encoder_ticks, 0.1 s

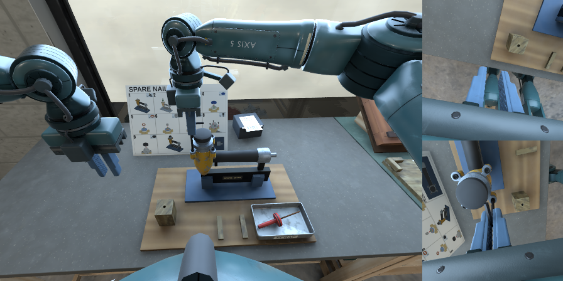R joints 105 7 -95 77 -74 90 -23, 472 26 308, -1 1 -100, -100 -4 1, 4. L joints 116 54 -107 124 -75 85 -114, 365 201 288, 1 -1 -100, -1 -100 1, 19. Torso joints 458. Base. Head -3 42. Camera 112 -4 592, 74 -4 -67, -5 -100 0
3241,2132,963,2929,1202,3069,1790,4,3373,2668,826,3462,1189,3012,755,19,458,0,0,2048,2014,2530

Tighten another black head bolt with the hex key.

3254,2125,941,2927,1220,3057,2104,0,3373,2668,825,3461,1190,3012,754,19,458,0,0,2048,2014,2530
